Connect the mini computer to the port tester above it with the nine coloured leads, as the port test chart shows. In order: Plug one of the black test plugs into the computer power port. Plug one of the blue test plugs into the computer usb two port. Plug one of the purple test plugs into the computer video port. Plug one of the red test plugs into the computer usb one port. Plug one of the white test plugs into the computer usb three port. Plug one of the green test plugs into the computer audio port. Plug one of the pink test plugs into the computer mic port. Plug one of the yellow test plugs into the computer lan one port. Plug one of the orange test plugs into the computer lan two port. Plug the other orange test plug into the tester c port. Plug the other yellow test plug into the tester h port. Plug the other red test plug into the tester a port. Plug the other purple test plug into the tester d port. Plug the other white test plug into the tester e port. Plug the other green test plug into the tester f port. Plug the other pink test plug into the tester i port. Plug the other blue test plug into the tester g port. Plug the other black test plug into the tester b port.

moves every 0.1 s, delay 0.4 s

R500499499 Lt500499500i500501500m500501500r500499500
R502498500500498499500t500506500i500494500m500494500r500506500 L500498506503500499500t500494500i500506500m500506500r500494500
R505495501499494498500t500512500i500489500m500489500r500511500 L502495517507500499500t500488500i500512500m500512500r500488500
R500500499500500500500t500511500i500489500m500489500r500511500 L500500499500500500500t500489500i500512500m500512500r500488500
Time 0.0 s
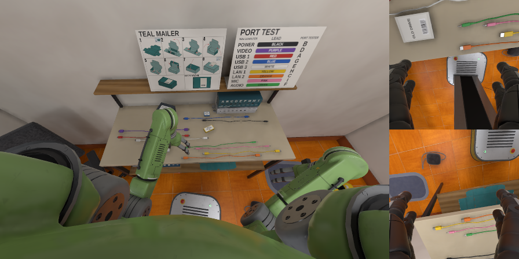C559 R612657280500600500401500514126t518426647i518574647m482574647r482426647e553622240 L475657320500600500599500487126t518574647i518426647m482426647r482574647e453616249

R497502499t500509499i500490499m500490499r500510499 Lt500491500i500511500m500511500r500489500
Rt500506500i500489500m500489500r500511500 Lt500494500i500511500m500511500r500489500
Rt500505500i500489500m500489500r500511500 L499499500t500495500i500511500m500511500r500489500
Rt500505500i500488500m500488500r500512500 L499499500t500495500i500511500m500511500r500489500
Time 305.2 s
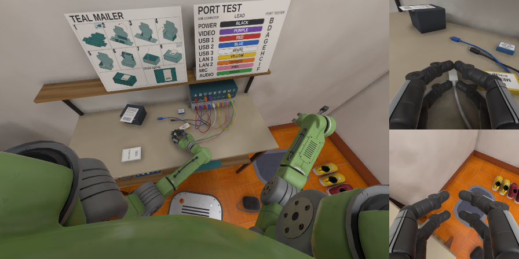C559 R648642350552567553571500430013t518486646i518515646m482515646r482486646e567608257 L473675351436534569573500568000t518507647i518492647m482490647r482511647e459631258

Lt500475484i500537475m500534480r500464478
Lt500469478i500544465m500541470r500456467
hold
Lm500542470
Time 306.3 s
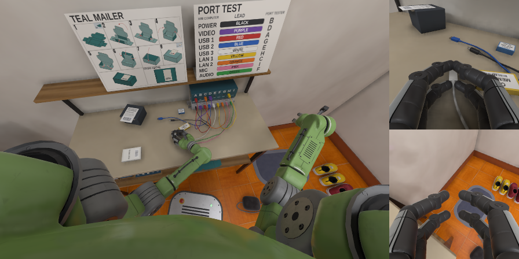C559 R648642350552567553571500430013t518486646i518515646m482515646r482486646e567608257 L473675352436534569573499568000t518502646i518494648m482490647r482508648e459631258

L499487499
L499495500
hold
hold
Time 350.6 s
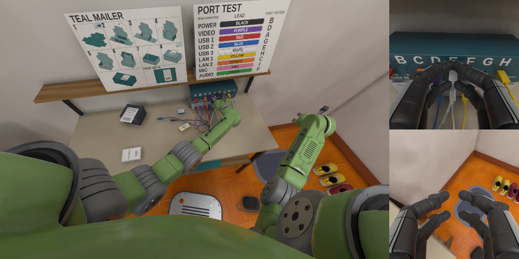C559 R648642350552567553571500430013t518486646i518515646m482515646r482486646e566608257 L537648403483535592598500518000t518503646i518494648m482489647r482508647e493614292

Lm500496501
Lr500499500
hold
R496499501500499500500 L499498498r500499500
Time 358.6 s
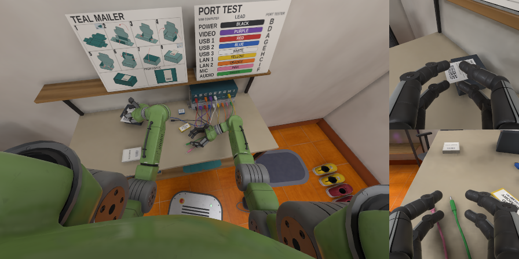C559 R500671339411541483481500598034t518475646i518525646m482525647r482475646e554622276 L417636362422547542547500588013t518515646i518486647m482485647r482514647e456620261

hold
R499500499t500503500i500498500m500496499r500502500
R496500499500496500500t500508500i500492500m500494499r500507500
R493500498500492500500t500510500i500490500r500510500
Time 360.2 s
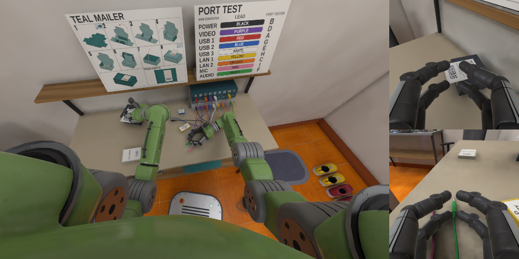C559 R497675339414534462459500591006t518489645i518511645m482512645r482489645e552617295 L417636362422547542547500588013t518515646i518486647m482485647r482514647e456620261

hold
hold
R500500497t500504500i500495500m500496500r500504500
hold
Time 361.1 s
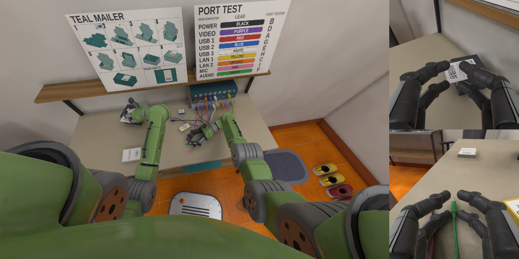C559 R496676338414534462460500592007t518489646i518511647m482512647r482488646e551618294 L417636362422547542547500588013t518515646i518486647m482485647r482514647e456620261

Rt500504497i500493496m500491496r500509496
Rt500502498i500496497m500493498r500506498
Rt500503499i500495498m500493498r500506498
Rt500506498i500491497m500488496r500511496
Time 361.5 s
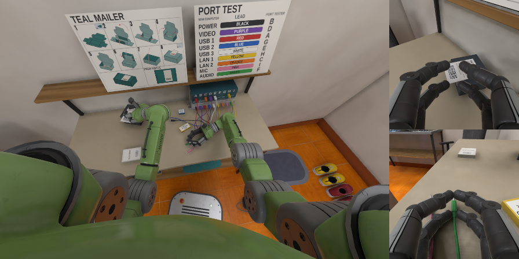C559 R496676338414534462460500592000t518493647i518507647m482510647r482490647e551618294 L417636362422547542547500588013t518515646i518486647m482485647r482514647e456620261

Rt500507497i500490496m500487495r500513495
R501498498t500508497i500488495m500486494r500514494
R501488498t500509496i500487494m500485493r500515493
R501476498500501500500i500486493m500484492r500516493
R502472496499504498500t500509496
R503475494497506496500
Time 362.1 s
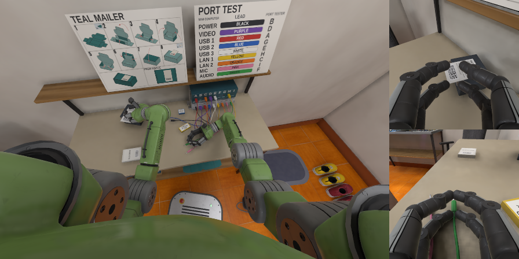C559 R496676338414534462460500592000t518493646i518505646m482508647r482491647e551618294 L417636362422547542547500588013t518515646i518486647m482485647r482514647e456620261

R505482492495509494500
R506488491495512493500
R508490492495514493500
R509491494494515492500e503506468
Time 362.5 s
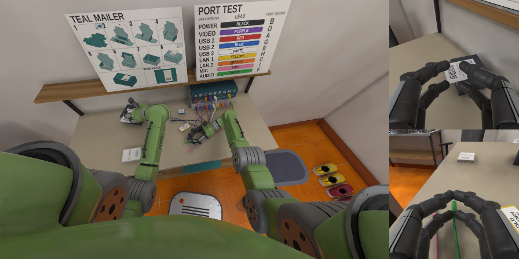C559 R496668338414536465462501593000t518494646i518505646m482508647r482492647e552617288 L417636362422547542547500588013t518515646i518486647m482485647r482514647e456620260

R509491496495516492500e502504470 Le500502501
R509491499496516493500
R511491502496516494500
R512492504497517494500
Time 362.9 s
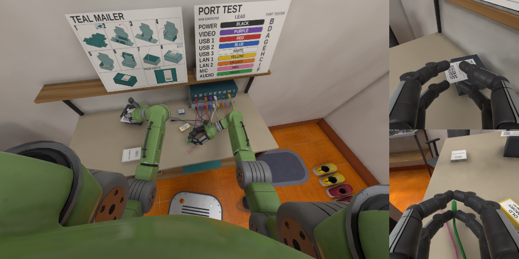C559 R499662335413543477480511597000t518494646i518505646m482508647r482492647e553617274 L417636362422547542547500588013t518515646i518486647m482485647r482514647e456620261

R513492507498517494500
R514492509498517494500
R515491511499518495500
R516491513501518496500
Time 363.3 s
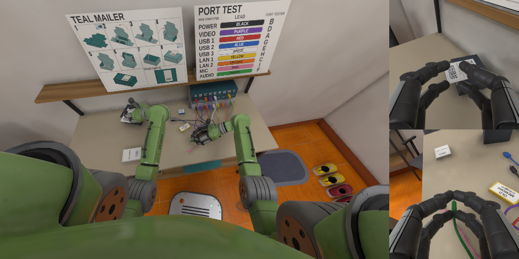C559 R503659336415552495506519598000t518494646i518505646m482508647r482492647e553618262 L417636362422547542547500588013t518515646i518486647m482485647r482514647e456621261

R517492515501518496500
R518492517502518496500
R519492519503518497500
R520492521504518497500
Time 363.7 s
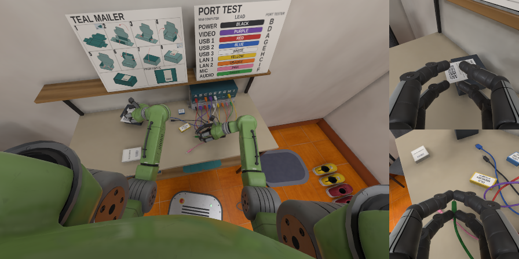C559 R510656341421560516534520592000t518494646i518505646m482508647r482492647e553617254 L417636362422547542547500588013t518515646i518486647m482485647r482514647e456621261

R520492522504518498500
R521492524505518499500
R522492525507518499500
R521492525508518499500
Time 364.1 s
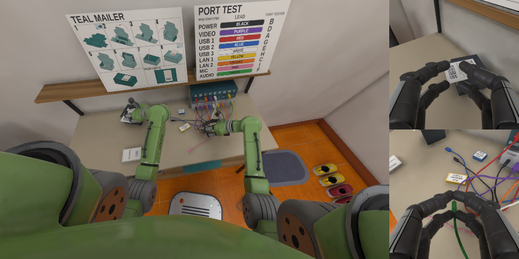C559 R518652349432563538558515580000t518494646i518505646m482508647r482492647e553617249 L417636362422547542547500588013t518515646i518486647m482485647r482514647e456621261

R521492526508518500500
R522492528509517501500
R522493529510516501500
R521493529511516501500
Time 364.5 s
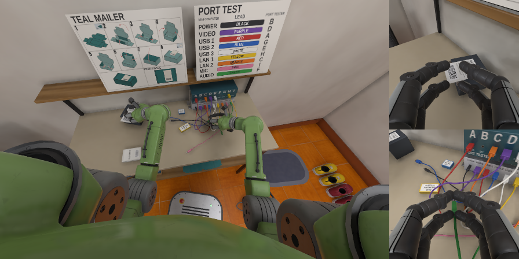C559 R528649361447561559578509562000t518494646i518505646m482508647r482492647e553618247 L417636362422547542547500588013t518515646i518486647m482485647r482514647e456621261

R520494528511515501500
R518495527511514501500
R514501525510511501500
R509508522507508501500
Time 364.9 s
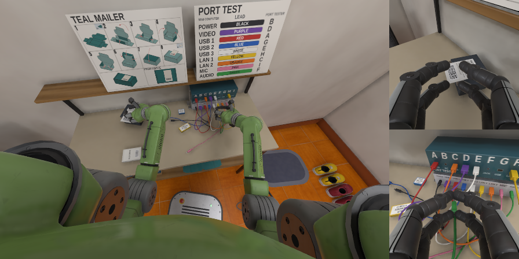C559 R538645374463551577591503541000t518494646i518505646m482508647r482492647e553620249 L417636362422547542547500588013t518515646i518486647m482485647r482514647e456621261

R504514517504505501500
R500517512
R499512506501501500500
hold
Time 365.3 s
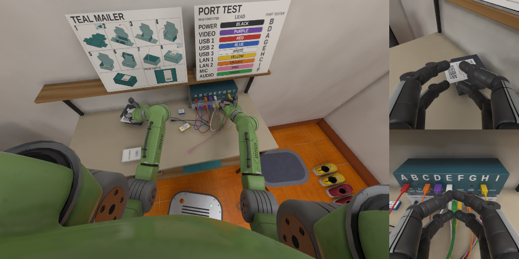C559 R547643387479538590597500523000t518494646i518505646m482508647r482492647e554622253 L417636362422547542547500588013t518515646i518486647m482485647r482514647e456621261

hold
hold
hold
hold
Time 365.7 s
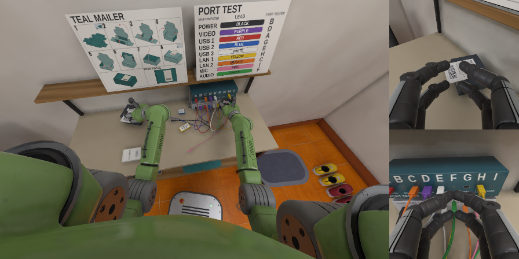C559 R548649392483534592598500518000t518494646i518505646m482508647r482492647e554624257 L417636362422547542547500588013t518515646i518486647m482485647r482514647e456621261

R499500508503500500500
R497500516506500501500
R497500516
R498500512502500500500
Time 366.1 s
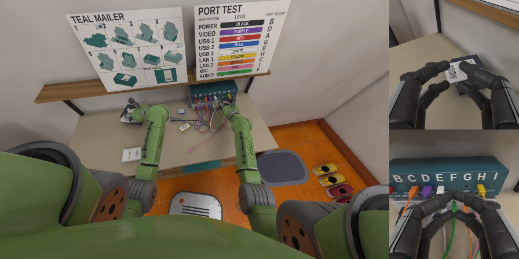C559 R548649393483534592598500518000t518494646i518505646m482508647r482492647e554624258 L417636362422547542547500588013t518515646i518486647m482485647r482514647e456621261

R498499509
R498499506
R499498504
R499499503
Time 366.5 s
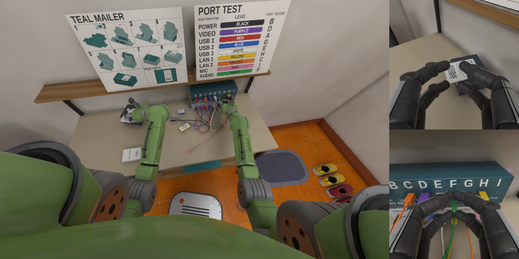C559 R547649399483529594598500518000t518494646i518505646m482508647r482492647e554625262 L417636362422547542547500588013t518515646i518486647m482485647r482514647e456621261

R499499505
R499499507
R498499509r500516493
R498499510
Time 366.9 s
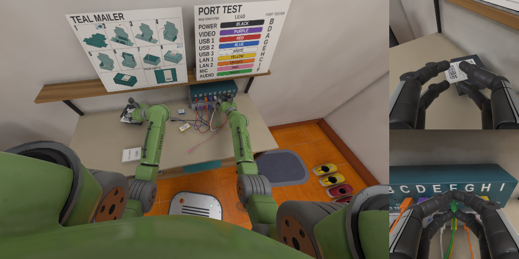C559 R546649402483528594598500518000t518494646i518505646m482508647r482492647e554625266 L417636362422547542547500588013t518515646i518486647m482485647r482514647e456621261

R498498511
R498498513
R498498510
Rm500485494
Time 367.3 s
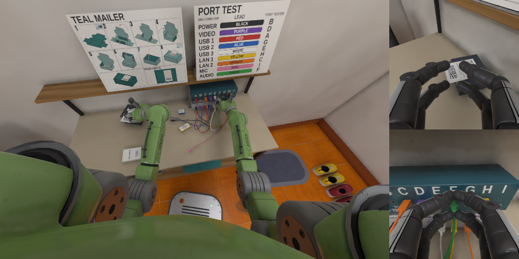C558 R546650404483529594598500518000t518494646i518505646m482508646r482492646e553625269 L417636363422547542547500588013t518515646i518486647m482485647r482514647e456621262

R499498506
R500498504
R500498503
hold
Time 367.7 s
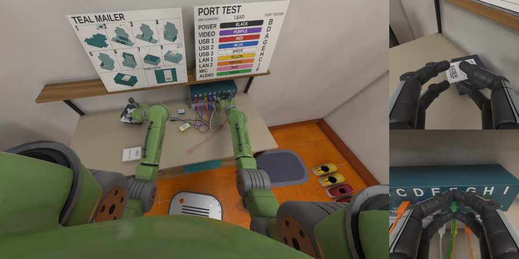C558 R545650407483530594598500518000t518494646i518505646m482507645r482493646e553624272 L417636363422547542547499588013t518515646i518486647m482485647r482514647e456621263

R499498504
hold
R500500500500500500500
hold
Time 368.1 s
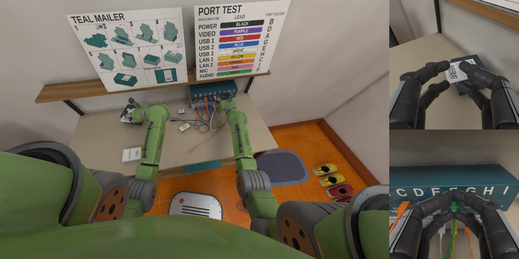C558 R546650405483529594598500518000t518494646i518505646m482507646r482493646e553624270 L417636363422547542547500588013t518515646i518486647m482485647r482514647e456621262

hold
hold
R500499499
hold
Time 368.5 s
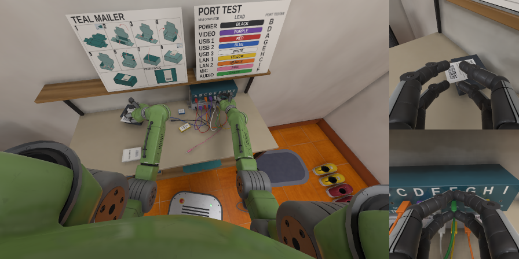C559 R545650405483530594598500518000t518494646i518505646m482506646r482493646e553624269 L417636363422547542547500588013t518515646i518486647m482485647r482514647e456621261

hold
hold
R500499499
Ri500486493
hold
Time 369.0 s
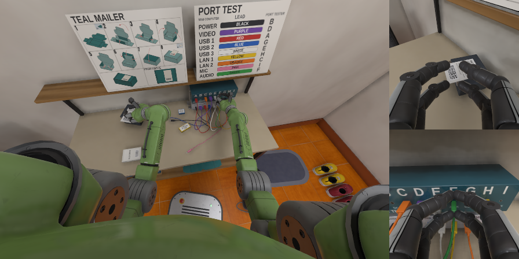C559 R546649404483530594598500518000t518494646i518505646m482507646r482493646e553624269 L417636362422547542547500588013t518515646i518486647m482485647r482514647e456621261

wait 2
Rt500508496i500487494m500487494r500514494
Rt500502498i500495497m500494497r500506497
Rt500495500i500505499m500504499r500497499
Rt500492500i500509500m500508500r500493500
Rt500493501i500509501m500508500r500493500
Rr500494501
Rm500502501r500495501
Rr500495501
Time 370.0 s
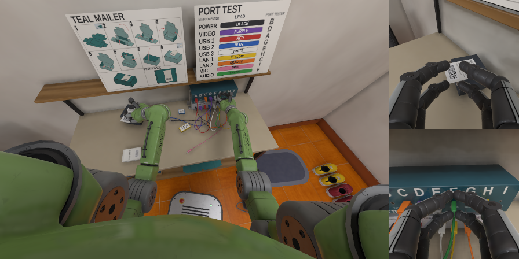C559 R546649404483529594598500518000t518491646i518507645m482509646r482491646e554624269 L417636362422547542547500588013t518515646i518486647m482485647r482514647e456621261

hold
Rm500499500
R500497498501500500500
R500493496
R502485489501500501500r500499500
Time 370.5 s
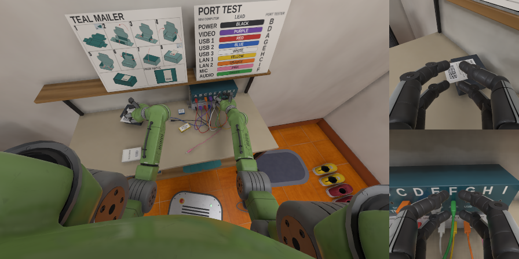C559 R546649404483529594598500518013t518485647i518514646m482515647r482485646e553624268 L417636362422547542547500588013t518515646i518486647m482485647r482514647e456621261

R504476479r500502500
R503473474501499500500
R500477476500496499500
R496483479500492500500
R492488481500487500500r500501500
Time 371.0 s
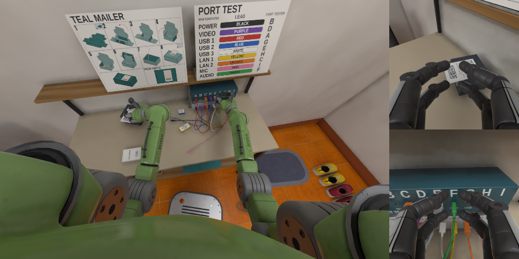C559 R546646402483528594598500518013t518485647i518514647m482515647r482483647e554624266 L417636362422547542547500588013t518515646i518486647m482485647r482514647e456621261

R488492481500483499500 L500500500
R486493479500481499500
R485493478500481500500
R485493477500480500500
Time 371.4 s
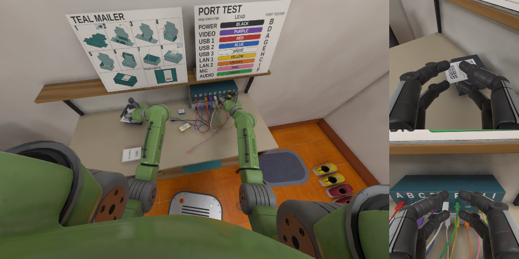C559 R546637392477528593597500524013t518485647i518514647m482515647r482485647e554623257 L417636362422547542547500588013t518515646i518486647m482485647r482514647e456621261

R485495477500480499500
R485496478500480499500
R485498479500480500500
R485500479500480500500
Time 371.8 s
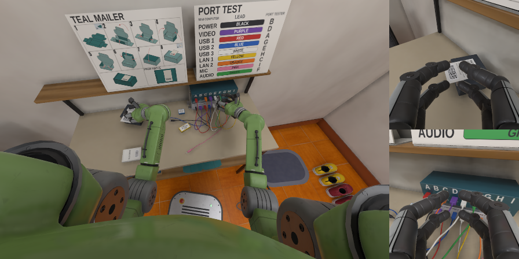C559 R539634383455529584588499548013t518485647i518515647m482514647r482485647e555624254 L417636362422547542547500588013t518515646i518486647m482485647r482514647e456621261

R484502479499480499500
R485502479499480499500
R485503478500480499500
R484504478500480500500
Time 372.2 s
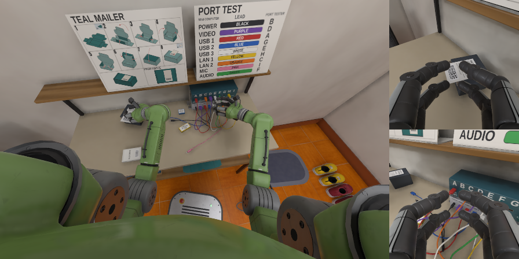C559 R532632373433530568571498571013t518485647i518515647m482514647r482485647e556624256 L417636362422547542547500588013t518515646i518486647m482485647r482514647e456621261

R484506479499480500500
R484507479499480499500
R484508479500480499500
R484509479500480499500
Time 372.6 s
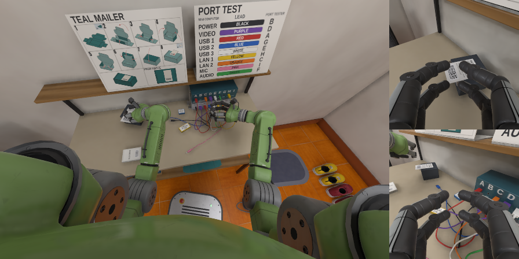C559 R526633364418531549551498586013t518485647i518515647m482514647r482485647e558622260 L417636362422547542547500588013t518515646i518486647m482485647r482514647e456621261

R484511479499480499500
R483512479499480500500
R483513479500480500500
R483514478500481499500
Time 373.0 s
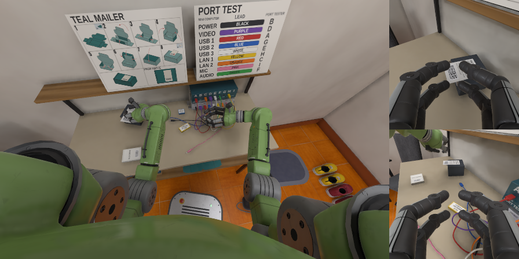C559 R517637353407532520520498598013t518485647i518515647m482514647r482485647e558621266 L417636362422547542547500588013t518515646i518486647m482485647r482514647e456621261

R484515479500481499500
R483517479499480499500
R483517479499481499500
R485517480500483499500
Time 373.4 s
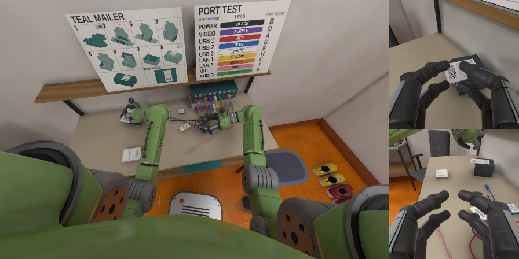C559 R510642344406533492491499600013t518485647i518515647m482514647r482485647e557619272 L417636362422547542547500588013t518515646i518486647m482485647r482514647e456621261

R487515483500486499500
R491511488500489499500
R495506492500493499500
R498502496
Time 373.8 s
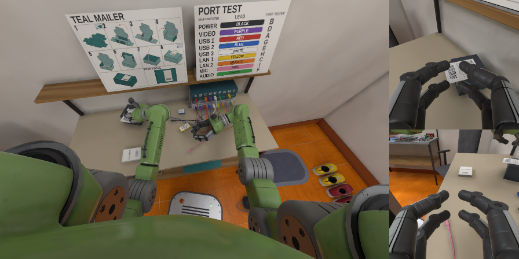C559 R504649335411534468466500594013t518485647i518515647m482514647r482485647e554616280 L417636362422547542547500588013t518515646i518486647m482485647r482514647e456621261

hold
hold
R501512499
R501525500
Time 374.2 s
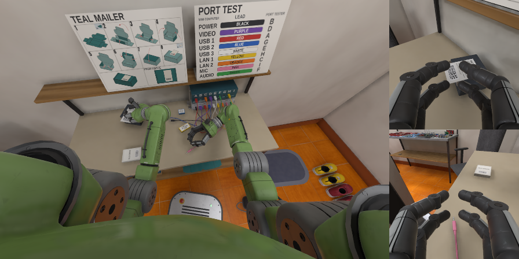C559 R499655328420534450447500585013t518485647i518515647m482514647r482485647e551615284 L417636362422547542547500588013t518515646i518486647m482485647r482514647e456621261

R501532502
R502534502501501500500
R501529501
R501521499
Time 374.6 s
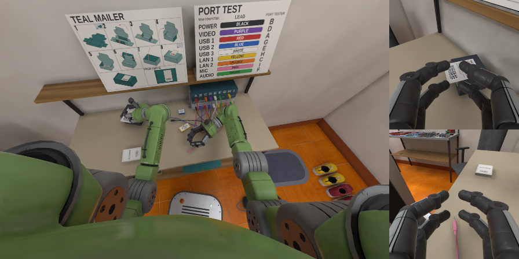C559 R499658328421535450447501585013t518485647i518515647m482514647r482485647e551616285 L417636362422547542547500588013t518515646i518486647m482485647r482514647e456621261

R500514499501500500500
R500508499
R498504498
R497502497
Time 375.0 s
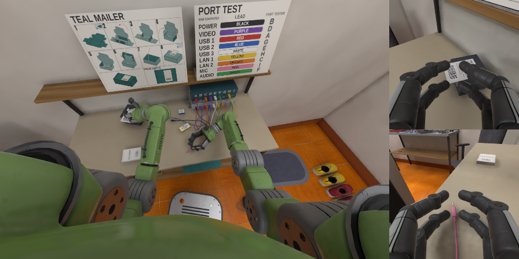C559 R499672328420534450447500585013t518485647i518515647m482514647r482485647e551621288 L417636362422547542547500588013t518515646i518486647m482485647r482514647e456621260

hold
R499500497
hold
hold
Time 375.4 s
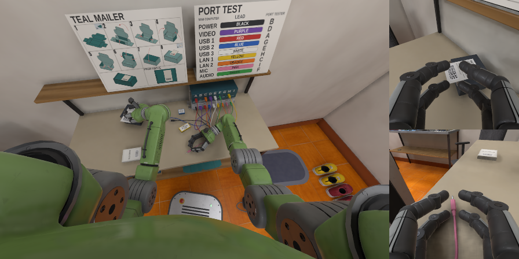C559 R499676328420534450447500585013t518485647i518515647m482514647r482485647e551622290 L417636362422547542547500588013t518515646i518486647m482485647r482514647e456621261

Rt500503500i500497500m500497500r500502500
R499501497t500506500i500495500m500495500r500505500
Rm500495500
Rt500506500i500495500m500494500r500505500
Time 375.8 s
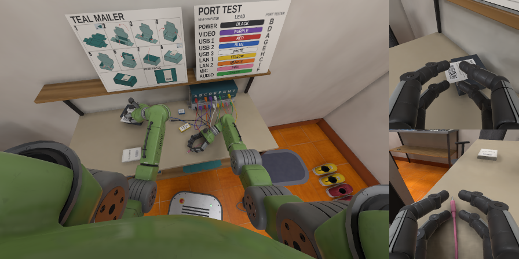C559 R498676328420534451447499585013t518485647i518515647m482514647r482486646e551622289 L417636362422547542547500588013t518515646i518486647m482485647r482514647e456621261

Rt500505500i500495500m500494500r500506500
Rt500505500i500495500m500499500r500501500
Rt500502499i500498499m500496498r500504498
Rt500504497i500493496m500491495r500509496
Rt500503498i500496497m500493497r500507497
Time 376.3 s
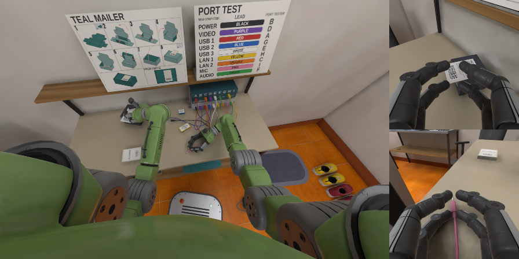C559 R498676328420534451447499585002t518491647i518510647m482510647r482489647e550622289 L417636362422547542547500588013t518515646i518486647m482485647r482514647e456621261

Ri500496498
Rt500506498i500491497m500490496r500511496
Rt500507497i500490496m500488495r500513495
R500499498t500508496i500489495m500487494r500514494
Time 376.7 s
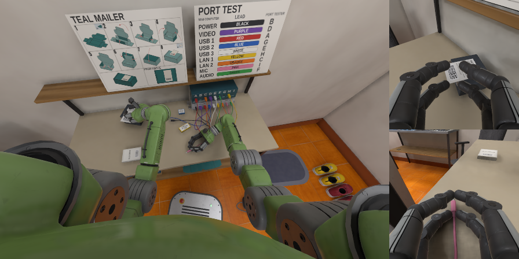C559 R498676328420534451447499585000t518494647i518507646m482508647r482489647e551622289 L417636362422547542547500588013t518515646i518486647m482485647r482514647e456621261

R501488498t500509496i500487494m500486494r500516494
R502476498500501500500t500509495i500486493m500485493r500516493
R507472497500505500500r500516493e505501482
R513475496500508500500
R520482495500512501500m500484493
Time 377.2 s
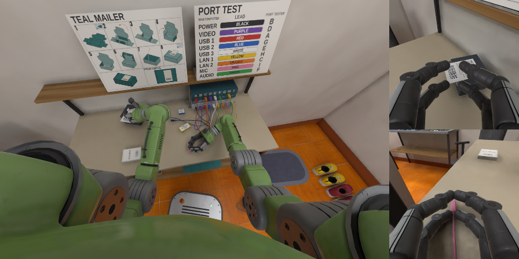C559 R498676328420534450447500585000t518495646i518507646m482507646r482490647e550622289 L417636362422547542547500588013t518515646i518486647m482485647r482514647e456621261

R525488495500515501500t500509496
R527491496499516501500
R528492498499517501500
R528492500500518501500
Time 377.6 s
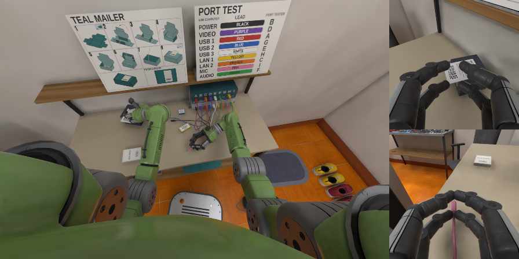C559 R501666327417535456453500588000t518495646i518506646m482507646r482491647e553623280 L417637362422547542547500588013t518515646i518486647m482485647r482514647e456621260

R527492501500518501500
R526492504499518500500
R526492507500518500500
R525493508500517501500
